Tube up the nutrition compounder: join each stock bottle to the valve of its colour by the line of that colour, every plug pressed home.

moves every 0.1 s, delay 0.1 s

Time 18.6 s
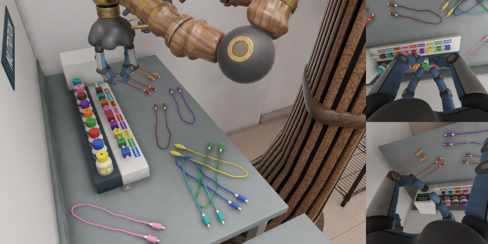C539 R470609539480598507447496415028t500476663i646500657m500523663r354500657e583576535 L455606439500600500589500453028t500524679i523500679m500476679r476500679e536558377

R499503503499503501500e498500507
R500503502500502501500e499500505
R500502502500502501500e499500505
R500502501500503501500e499500505
R501503501e499500504
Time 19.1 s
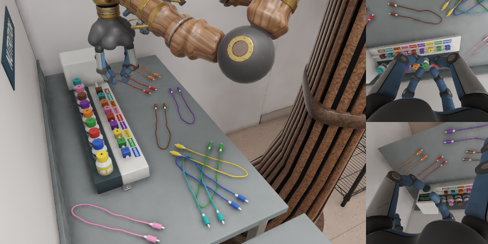C539 R469610539479598508443494418028t500476663i646500657m500523663r354500657e583576538 L455606439500600500589500453028t500524679i523500679m500476679r476500679e536558377

R501503501499502501500e499500503
R501502501499502501500e499500503
R501502501e499499503
R502501501500501500500e498499503
R502501501
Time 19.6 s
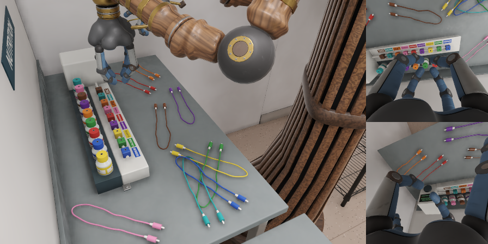C539 R469612539479597508440493420028t500476663i646500657m500523663r354500657e583576540 L455606439500600500589500453028t500524679i523500679m500476679r476500679e536558377

hold
hold
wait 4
R501499502
hold
hold
